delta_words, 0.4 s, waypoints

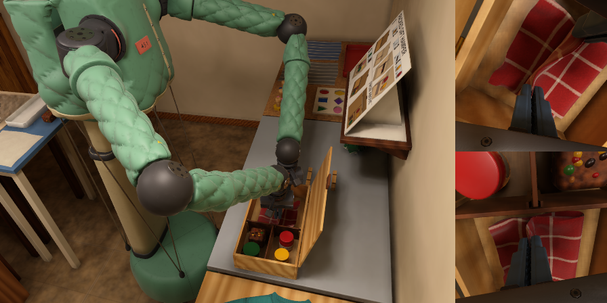R 80 1060 862, 4 99 10, -99 3 13, 3. L 117 1058 949, -5 99 -10, -100 -5 -5, 3. Base. Camera 1129, -6 65 76, 100 10 0

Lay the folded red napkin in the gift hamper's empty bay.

R right 14 down 37 near 5 tipaway 0 open 1 L right 16 down 40 near 4 tipaway 0 open 1 B500500500
